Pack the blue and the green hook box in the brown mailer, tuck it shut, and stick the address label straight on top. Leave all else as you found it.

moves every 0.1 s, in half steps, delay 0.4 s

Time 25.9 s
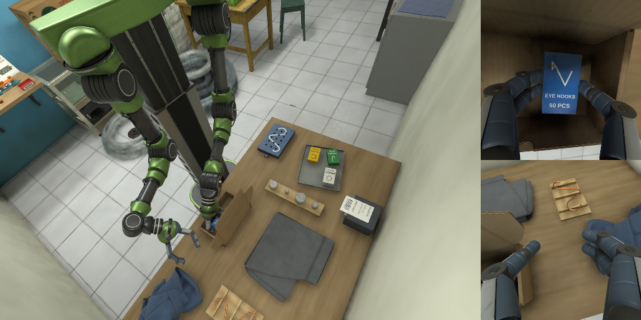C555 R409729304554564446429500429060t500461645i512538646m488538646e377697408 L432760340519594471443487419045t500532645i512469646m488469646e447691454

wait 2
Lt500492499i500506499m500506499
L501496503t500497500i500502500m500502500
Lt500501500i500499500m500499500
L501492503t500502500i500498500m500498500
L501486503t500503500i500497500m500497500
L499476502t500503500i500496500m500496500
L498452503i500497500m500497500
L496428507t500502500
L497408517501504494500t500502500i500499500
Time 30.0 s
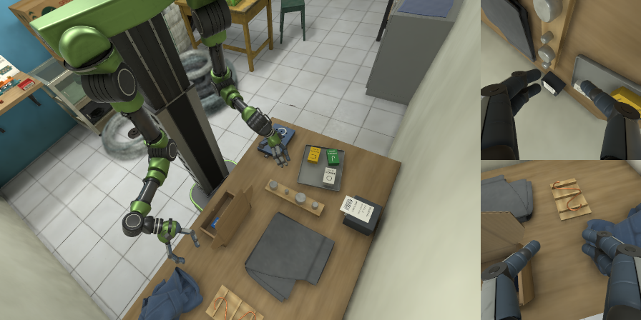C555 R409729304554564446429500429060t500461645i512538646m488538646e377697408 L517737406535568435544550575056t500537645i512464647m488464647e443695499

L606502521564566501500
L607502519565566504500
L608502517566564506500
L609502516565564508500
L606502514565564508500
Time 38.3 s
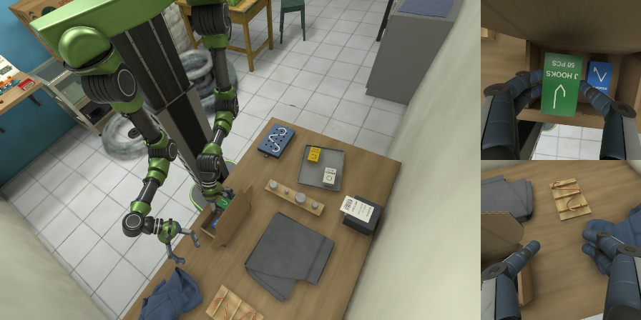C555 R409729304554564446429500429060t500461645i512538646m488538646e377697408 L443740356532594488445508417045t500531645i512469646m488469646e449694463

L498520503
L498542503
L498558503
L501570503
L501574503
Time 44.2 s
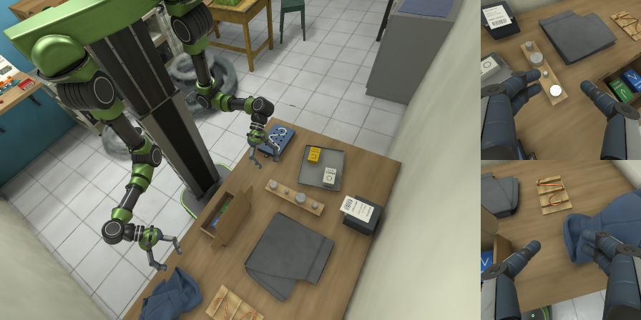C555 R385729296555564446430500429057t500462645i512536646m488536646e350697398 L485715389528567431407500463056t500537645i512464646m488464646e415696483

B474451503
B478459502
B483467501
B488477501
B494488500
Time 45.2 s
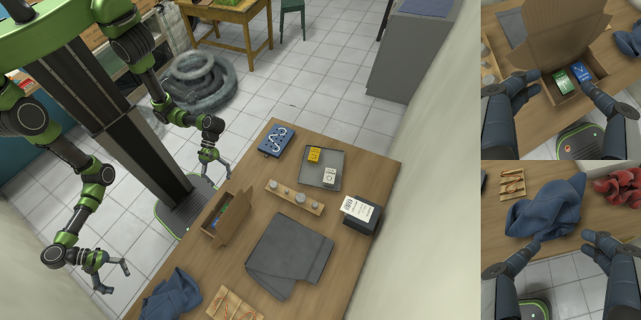C555 R341729280556564447431501428057t500462645i512536646m488536646e308697383 L439715374529567431408500461056t500537645i512464646m488464646e372696469

hold
hold
hold
hold
hold
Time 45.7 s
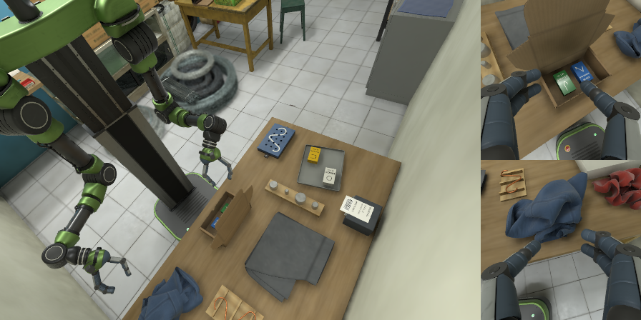C555 R342729280556564447431500428057t500462645i512536646m488536646e308697383 L440715375529567431408500461056t500537645i512464646m488464646e372696469

hold
hold
R516496505500494500500 L516500505
R538494511500488500500 L541504510501498498500
R576488517501476498500 L580508517
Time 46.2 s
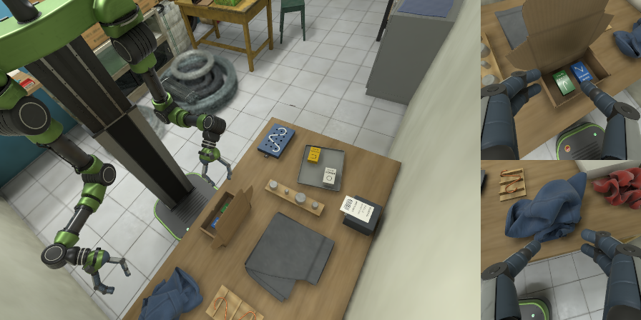C555 R342729280555564447431500428057t500462645i512536646m488536646e308697382 L440716374529567431408500461056t500537645i512464646m488464646e372696469

R607484523499468497500 L613514520499496497500
R632482529499460497500 L636518517499498497500
R644482531501456498500 L640522510
R651482535501454498500 L617518502502500501500
R653482536501456498500 L585514497501502503500
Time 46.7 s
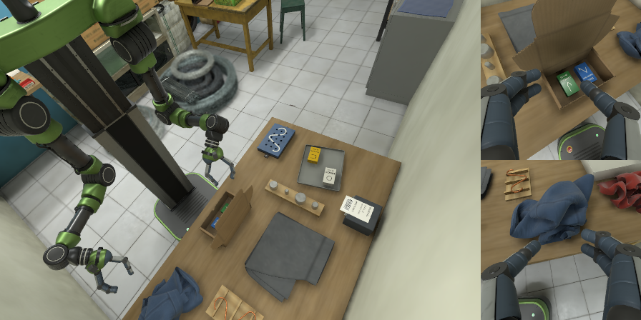C555 R349728282560564452437501422057t500462645i512536646m488536646e308697380 L448716376529567432408500461056t500537645i512464646m488464646e378696464

R652484541500458500500 L549508496
R651484543502460501500
R650484544501462503500
R649482546501464503500
R647482547498466503500 L499498502
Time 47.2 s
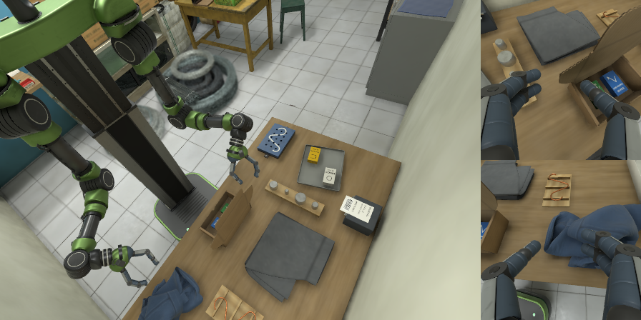C555 R380725288572564472463501407057t500462645i512536646m488536646e311696369 L472720377529567432408500461056t500537645i512464646m488464646e395696456

R638482546498468503500
R611484540498474503500
R579488531499482502500
R544492519
hold
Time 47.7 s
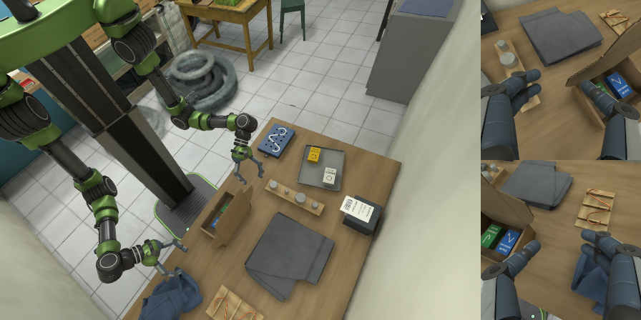C555 R411722298575566491488501401057t500462645i512536646m488536646e323693357 L474721376529567432408500461056t500537645i512464646m488464646e396695456

hold
hold
hold
hold
hold
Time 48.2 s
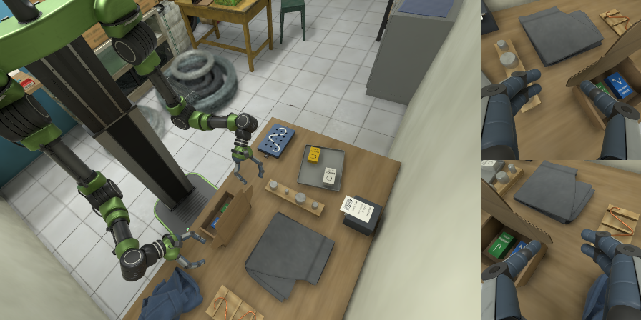C555 R424721303574567498498500400057t500462645i512536646m488536646e329690354 L474721377529567432408500461056t500537645i512464646m488464646e395695456

hold
R497498501
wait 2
R506502506t500505500i500495500m500495500 L495504492t500495500i500505500m500505500
R513508513 L494508483
R527514525500498500500t500505500 L489516468
R535518535t500505500i500495500m500495500 L483520458t500495500i500505500m500505500
R538520538t500505500i500495500m500495500 L480522456500498500500t500495500i500505500m500505500
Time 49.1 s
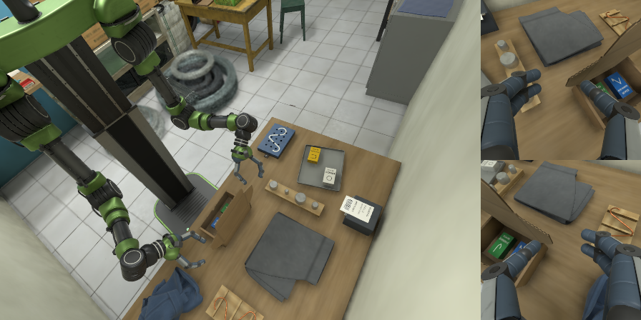C555 R424721303574567498498500400056t500463645i512536646m488536646e329690353 L474721376529567431408500461055t500537645i512464646m488465646e395695456

R535518539t500505500 L478518459t500495500i500505500
R529516538t500505500i500495500m500495500 L476514465t500495500i500505500m500505500
R524512535500504500500t500505500i500496500m500496500 L478512471500496500500t500495500i500505500m500504500
R517510531500510500500t500505500i500496500m500496500 L479508476500488500500t500495500i500505500m500504500
R511506525500518500500t500505500i500496500m500496500 L482506483500478500500t500495500i500505500m500504500
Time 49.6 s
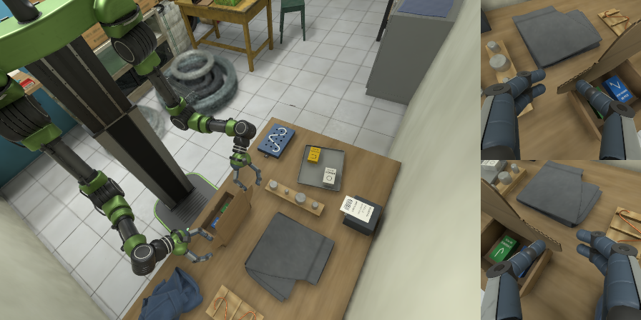C555 R431725309574567499499500400041t500471645i512529646m488529646e331690355 L471725368529567432408500460040t500529645i512472646m488472646e395695455

R504504521500528500500t500505500i500496500m500496500 L486502489500468500500t500501500i500505500m500504500
R500500516500538500500t500505500i500496500m500501500 L487500495500460500500t500502500i500505500m500499500
R495498516500544500500t500499500i500496500m500501500 L485498498500456500500i500505500m500499500
R494498515501548503500i500496500 L484498500502452501500i500505500
R494498515502550504500i500496500 L481498501502452504500i500505500
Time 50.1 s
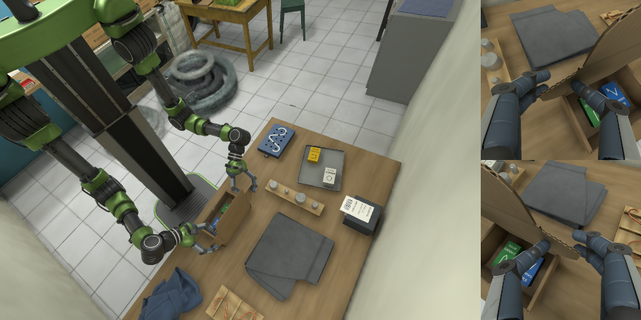C555 R435727314574567493490500400029t500478645i512523646m488524647e329692360 L468727364536567435413500451028t500522645i512479646m488476647e391696456

R493498517503550506500i500496500 L482498499504450505500i500505500
R494498518503550506500i500496500 L480498498505450508500i500505500
R496498519505548508500i500496500 L481498496507452509500i500505500
R499498521507546509500i500496500 L481498493506454510500i500505500
R501498522508544510500i500496500 L482498492506458510500i500505500
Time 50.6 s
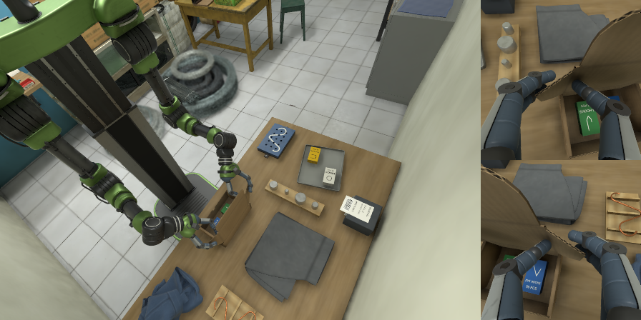C555 R434727317566569470459500409027t500478645i512517646m488526647e321695369 L465727364553569452433500426027t500524645i512486647m488474647e383697461

R504498521508540510500i500496500 L483496490503462511500i500505500
R504498521508536510500i500496500m500499499 L484496488503466511500i500503500
R503498518508528507500i500496500 L483498490503472511500t500495499i500505498m500506499
R501498519507522504500i500501500 L482500492502480508500t500489497i500509495m500511497
R499500518t500505499i500495498m500493499 L481502493501488505500t500485495i500513493m500514496
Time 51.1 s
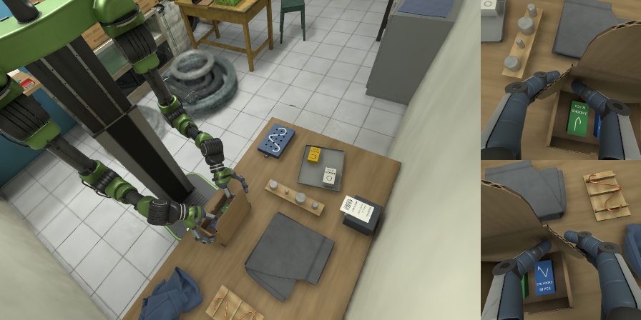C555 R434727320549575455432500427025t500478645i512512646m488528647e319696374 L462727363560575473459500409024t500524645i512491647m488473647e382697461

R493502519503508499500t500511496i500490495m500488497 L480504498499494502500m500512496
R489508519499502495500t500515494i500485494m500485496 L477506503495500497500t500491497i500514494m500510497
R488508516i500486494 L481506505494502494500i500514495m500507499
Rt500508498i500486495m500491498 Li500515495m500505499
Ri500487495 Lt500497499i500516494m500504499
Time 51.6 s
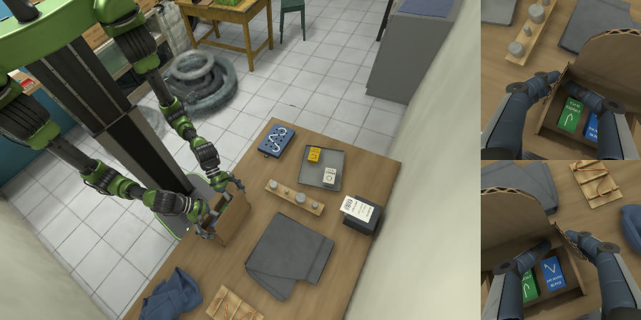C555 R434727323539578451422501438021t500481644i512513647m488526646e320696374 L459727361560578483473499404005t500511641i512493646m488484644e383697459

Rt500503500i500487495m500496499 L496502500t500496499m500504499
R501500503500498500500t500503500i500486495m500496500 Lt500495499i500516493
R501500503t500504499i500485495
hold
R499498502500500500500t500505498i500484494m500496499 L499498502500500500500i500517493
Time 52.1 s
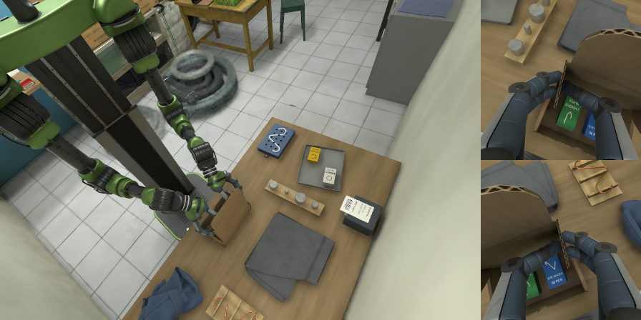C555 R432728325541577450421502438000t500494640i512508646m488513643e317696376 L457728362562576480473498404000t500508640i512494647m488489643e381697462

hold
Ri500484493m500496499
R499500502t500506498
Rm500496499
L496502500
R498506508498496499500 L491506499500504500500
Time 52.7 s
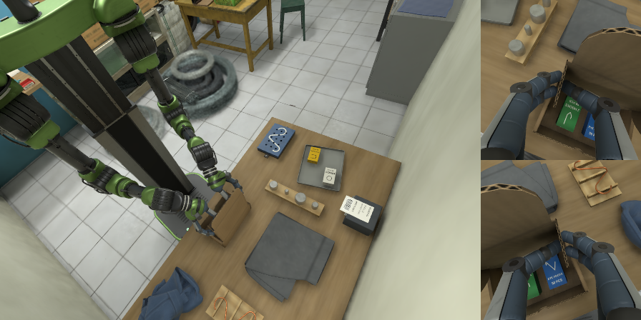C555 R432728324541576450421502439000t500494641i512507647m488512644e317696376 L458728362562576481473497404000t500508641i512495647m488489644e381697462

R495510513498494496500 L484512500499506497500
R486518520492490490500i500484493 L475518506494508490500m500503499
R477526524489488484500 L467526513490510482500
R470532524484488479500i500482492 L463532520485512477500i500518491
R467536525482488475500 L463536523486512476500m500501500
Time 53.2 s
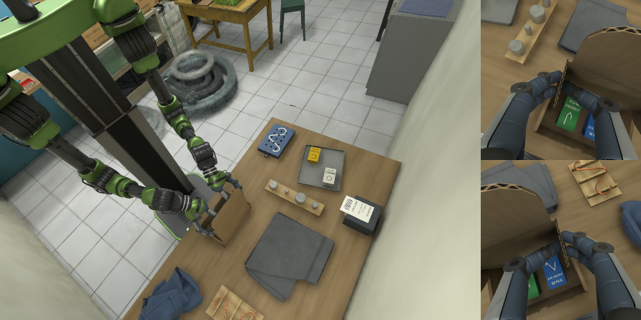C555 R432728325542575450422503438000t500494641i512508647m488512644e316696376 L457728362563575480472497404000t500508641i512494648m488489644e381697463

R469538521481484477500 L466538522487516474500
R471540518479480481500 L473540519490520473500t500495497
R476542514477474484500m500498499 L475542518495526474500m500503499
R477542512476472486500 L481544517496528475500t500495498
R481542509478470487500 L484542516499528474500
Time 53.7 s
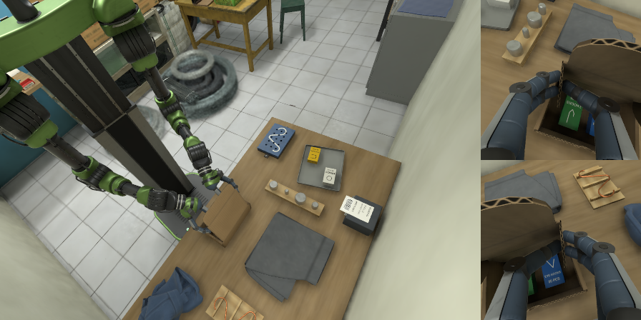C555 R426732329556562446427506432000t500494641i512509647m488511644e303696382 L451732366572562469465494407000t500508642i512493648m488490644e375695474

R483538509479472488500 L485538514498528476500
R486532508483476490500 L488532512499524478500m500501499
R490524508486480492500 L490524508498518483500t500494497
Rm500499500
R499508506494492499500
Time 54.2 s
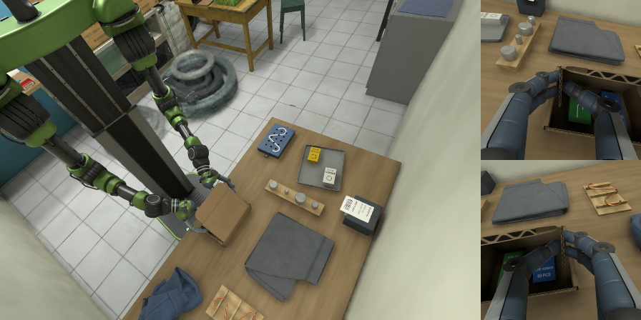C555 R421739331571547448440502420000t500494642i512509647m488510644e297696386 L447739370576547454449499414000t500508642i512493648m488492644e369694482

Rt500507496
Lm500500501
Ri500480491
Li500520490
Rt500504498i500489496 Lm500502499
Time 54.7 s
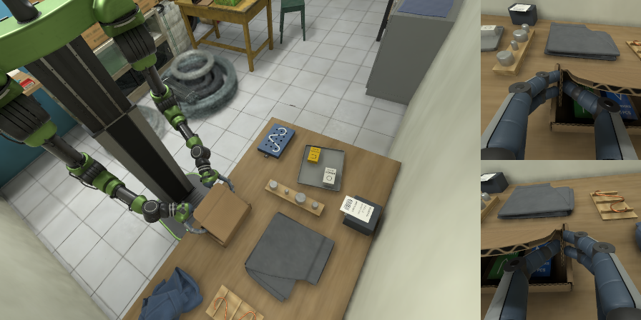C555 R420741331577540450446498416000t500494642i512509648m488510644e296696387 L446741371576540448443502418000t500508642i512493648m488492643e368693483

Rt500501500i500499500m500499500
R501502505t500499500i500501500m500501500
R500502504t500497500i500502500m500503500
R497500505t500495500i500502499m500504500 Li500519491
R493498508t500491501i500507498m500508500 Lm500501499
R484492511t500485502i500515497m500517501 L497502498
R471486518t500486503i500514497m500518501
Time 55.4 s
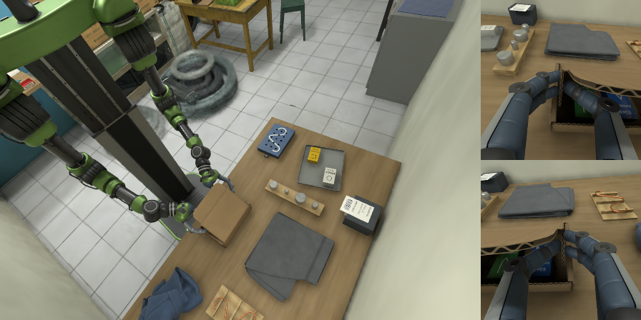C555 R420741332577540450447498415002t500493642i512513649m488512645e296696387 L446741371575540448443502418000t500508642i512494647m488492644e368693482

R460478525499498502500t500489502i500509498 Lt500491496i500519492m500501500
R451472532495496504500t500494502i500502500m500502501
R448468537485488510500i500498501m500495501
R448464541470478519500t500498501 Li500518491m500503499
R449460544457470530500t500499500
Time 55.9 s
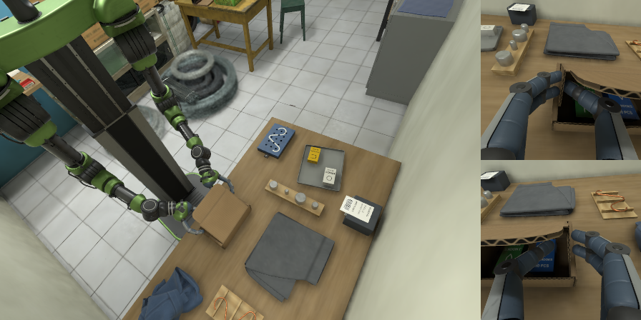C555 R417740334577541451447498415033t500478644i512527646m488529646e292695389 L446741371575540448442502418000t500509642i512495647m488492643e368693482

R449458544446462540500
R455456545439460545500i500499500 Lm500501500
R469458545436458546500
R491462543433460547500
R515466541433460547500
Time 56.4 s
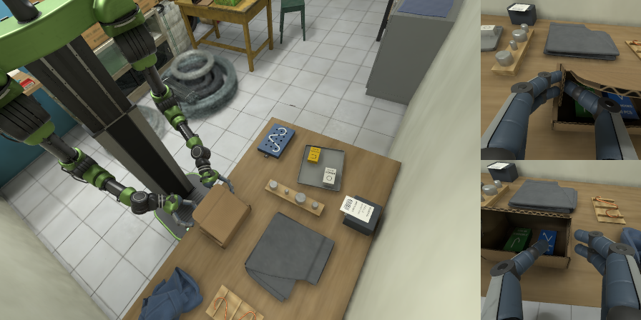C555 R407733342578542454460477411036t500473646i512527647m488526647e281692395 L446741371575540448442502418000t500509642i512495648m488493643e368693482

R534468541430462547500
R546468541430464547500
R551470539432466544500
R551474535439468541500
R548484526451472536500
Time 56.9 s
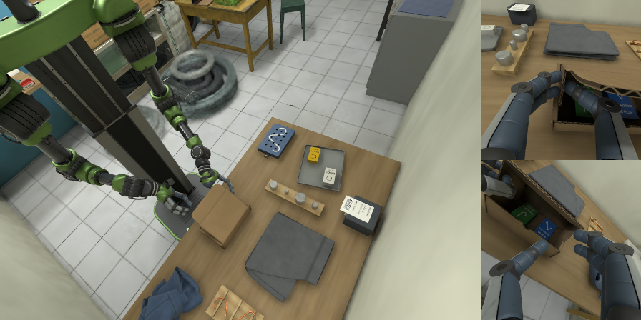C555 R403725352577547456500432427036t500473645i512526647m488526647e280692388 L446741371575540448442502418000t500510642i512495648m488493644e368693482

R544498512467480529500
R540508498483488520500 Lt500490495i500518491m500499500
R535518488496496514500
R528520484501498510500
R523518485503500506500 Lm500503499
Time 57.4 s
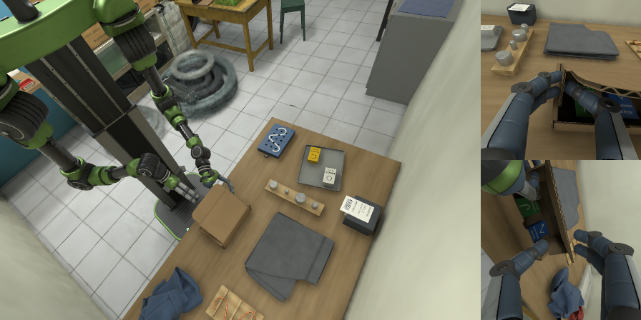C555 R413721359573549453536413466036t500473645i512526647m488526647e296696380 L446741371575540448442502418000t500510642i512495648m488493644e368693482

R513512489
R508506495
R501502498 Lm500501500
hold
hold
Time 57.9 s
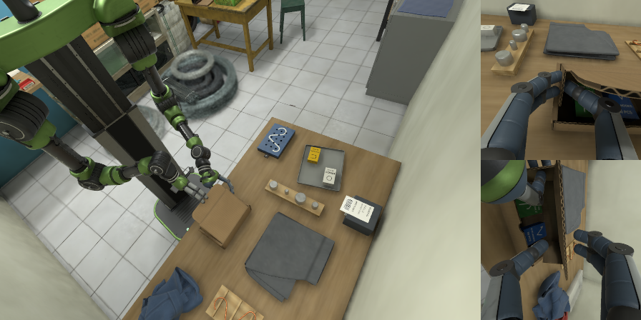C555 R420724356570554454545416471036t500473645i512526647m488526647e305697380 L446741371575540448442502418000t500509642i512495648m488493643e368693482

hold
Rt500503500i500497500m500496500 Lt500492496i500515493m500501500
Rt500505500i500495500m500495500 L497502501t500497499i500506498m500501500
Rm500495500 L496500502t500501500i500499500m500499500
Rt500505500i500495500m500495500 Lt500502500i500498500m500498500
Rt500505500i500495500m500495500 L490498506t500503500i500497500m500496500
Rt500505500i500495500m500495500 L484494511500502500500t500504500i500496499m500495500
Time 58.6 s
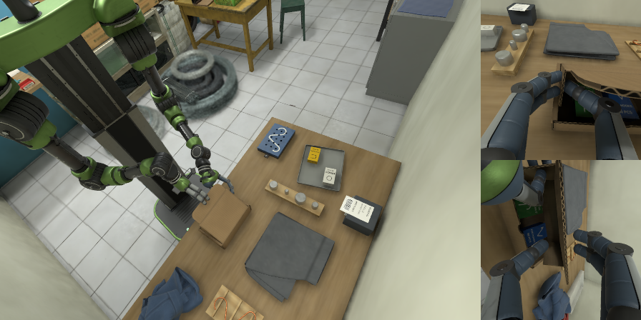C555 R421725356570554454546416470032t500475645i512524647m488524647e305697380 L446741371575540448442502418000t500510642i512495648m488493644e368693482

R499500502t500505500i500495500m500494500 L472488520t500513501i500486498m500486501
Rt500505500i500501500m500500499 L464482530500500500500t500522503i500479499m500478503
Rt500505500i500501500m500501500 L466480542502498504500t500529503i500474500m500473503
R497502501t500505500 L475480555504494509500t500531502i500470501m500469502
Rt500505500 L497482568508488518500i500475499m500478500
